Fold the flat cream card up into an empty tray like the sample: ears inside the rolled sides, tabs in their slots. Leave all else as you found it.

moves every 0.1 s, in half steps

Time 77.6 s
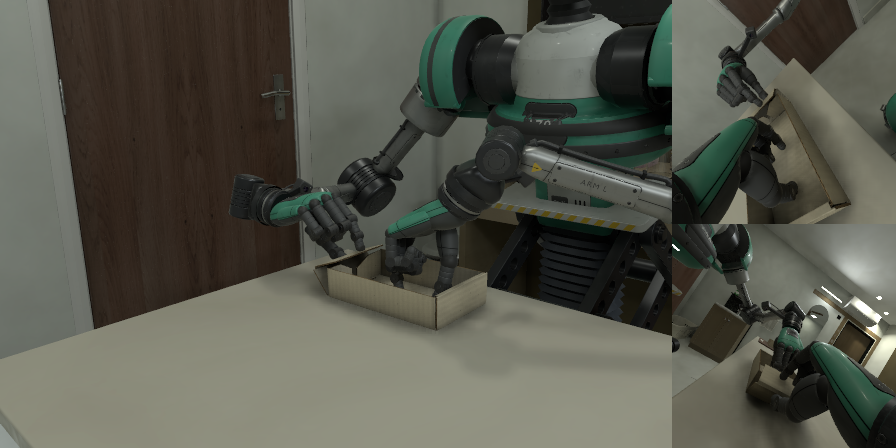C515 R503569472555569454546428448013t515527625i515567626m507543574r490540566l479539559e514564567 L526577448489599489572501430032t510486624i515421625m506456573r490459564l478461558e624548411

R517496477512500509500i500500499
R517496479517502514500i500499500
R517498479520502519500t500501500i500499500
R512500482524500522500
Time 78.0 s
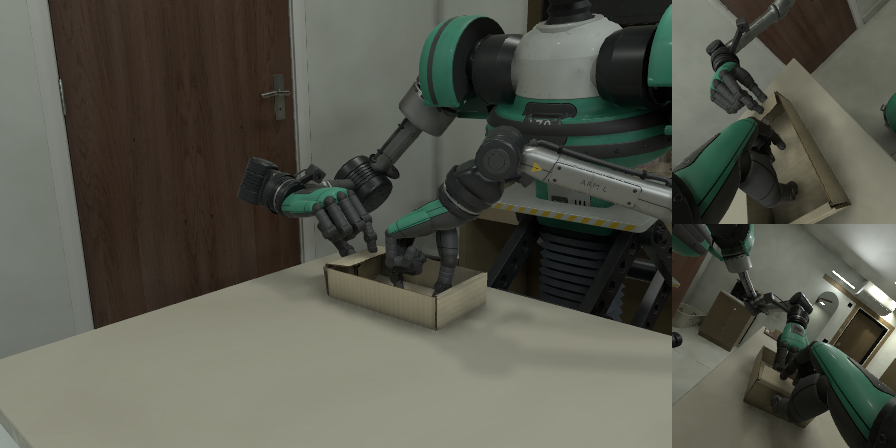C515 R507568469548579462552439440014t515526624i515567626m507543574r490540566l479539559e511562567 L526577448489599489572501430032t510486624i515421625m506456573r490459564l478461558e624548411

R507504485524500520500
R502504490515502514500
R499504494507502506500t501502500
hold
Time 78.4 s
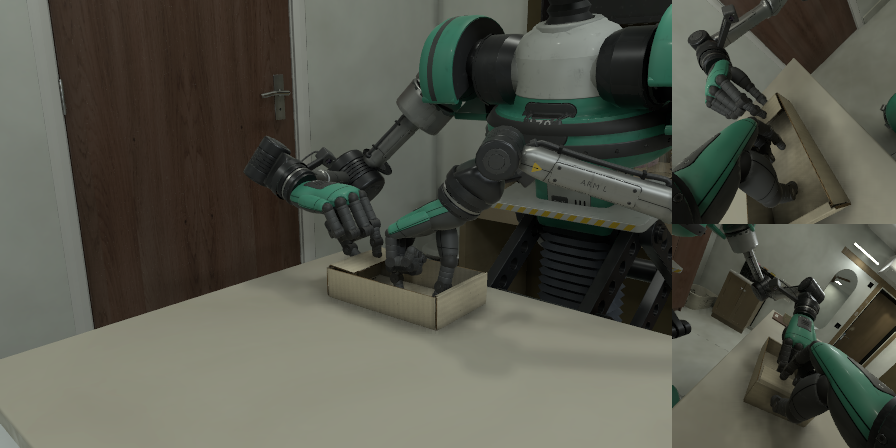C515 R508569468539588471557453433014t515527624i515567626m507543574r490540566l479539559e508560566 L526577448489599489572501430032t510486624i515421625m506456573r490459564l478461558e624548411

hold
R497514497513498507500t501501500i501495500
R497524497527498516500i501493500
R497526497534498520500t501506499i501494499r500500499
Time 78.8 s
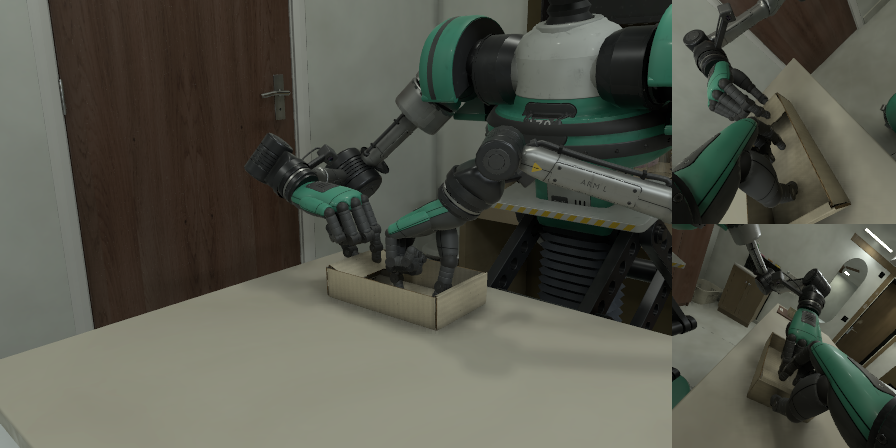C515 R508571468535592480560462430011t515527625i515563626m507543574r490540566l479539559e506558565 L526577448489599489572501430032t510486624i515421625m506456573r490459564l478461558e624548411

R497524497534498520500t500508498i500494497m500500498r500500498l500500499
R495518497534498520500t500510498i501493498m500500497r500500497l500500498
R495510497533500520500i501493498m500500497r500500497l500500498
R495504497524500513500t500505499i501493498m500500497r500500497l500500498
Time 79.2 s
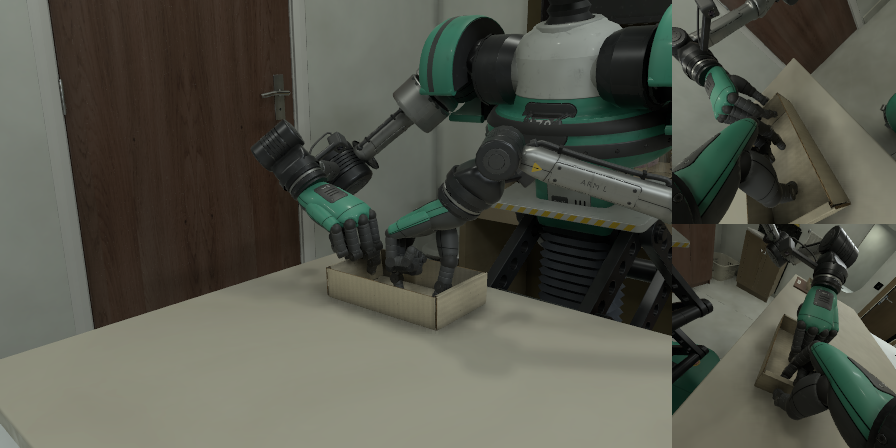C515 R508574469522598504565489425000t516536623i516557624m507543572r490540564l479540557e501553559 L526577448489599489572501430032t510485624i515421625m506456573r490459564l478461558e624548411

R497502497513500507500t500504499i501493498m500500497l500501498
R497500497506500501500t500505499i501493498m500500497r500501498l500501498
Rt500506498i501492497r500501498
R497502497t501507498i502490497m500500498l500500498
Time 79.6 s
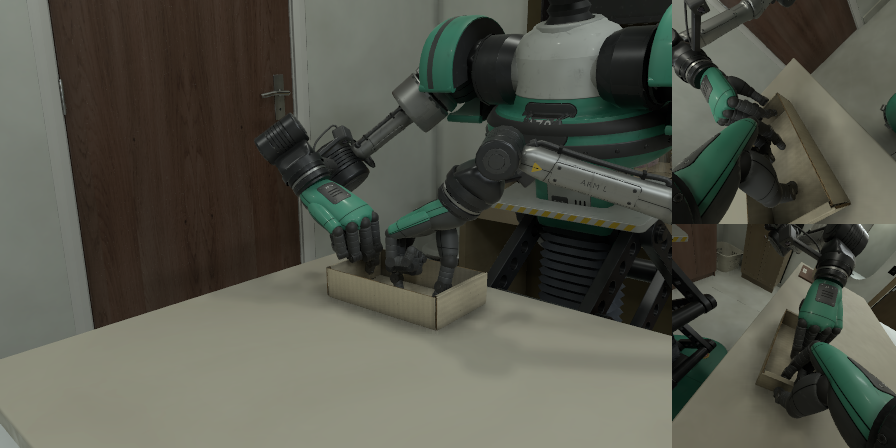C515 R508574469519598510565495424000t515538623i516556624m507544568r490541561l478541555e500552557 L526577448489599489572501430032t510485624i515421625m506456573r490459564l478461558e624548411

R497504497t501509497i502489496r500501498
R497506497t501510497i502488495m500501498
R497510497t501511497i502487495r499501498
Rt501512496i502486495m500500498l500501499
Rt502514495i503485494
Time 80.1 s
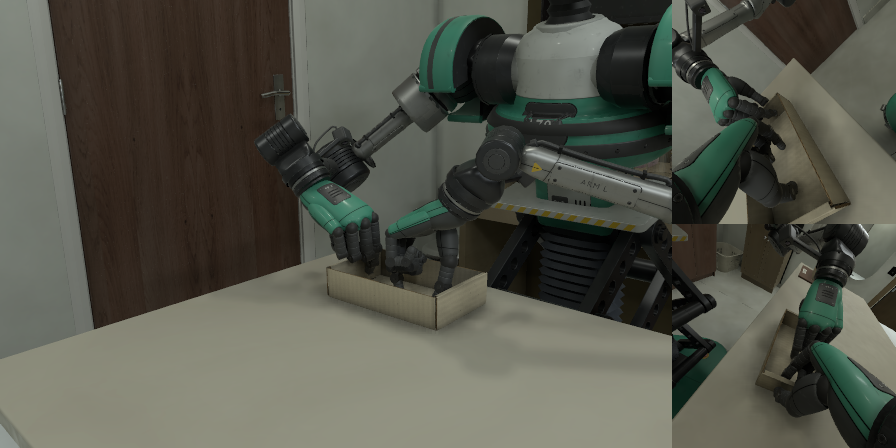C515 R508574469519598509565495424000t516539623i516555624m507544565r490542558l478541553e500552557 L526577448488599489572501430032t510485624i515421625m506456573r490459564l478461558e624548411

Rt502515494i503483493m500500498r500501499l501501499
Rt502516494i503482492r500501499l501500499
R496510499
R496514499
R500518500
